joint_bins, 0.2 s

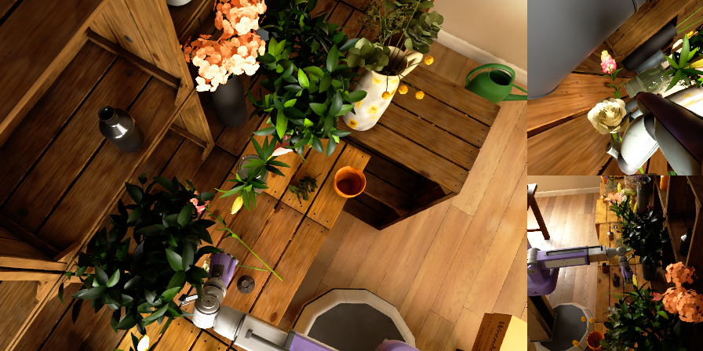R joints -8 86 97 -45 -82 72, 663 -52 36, -11 -19 -98, 46 -88 11, 0, tips 18 39 103, 20 54 104, 7 33 76, -8 30 69, -17 31 61. Torso joints 667. Camera 531 -53 1344, 13 -23 -97, -86 -51 1

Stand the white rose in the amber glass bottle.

129 130 122 131 133 124 0 128 128 128 128 128 128 128 128 128 128 128 128 128 128 128 128
